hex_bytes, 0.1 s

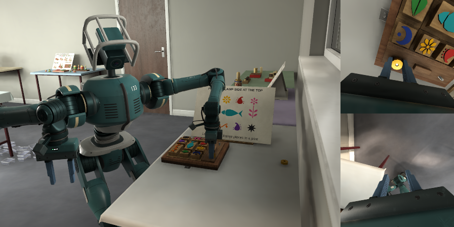R -339 412 746, -1 100 0, -99 -1 -12, 46. L 161 535 1137, 0 100 0, 23 0 97, 27. Base. Camera 580, -1 29 96, 100 4 0

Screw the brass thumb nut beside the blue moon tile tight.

8008008008008008009578008008008087FAABBD65800800800
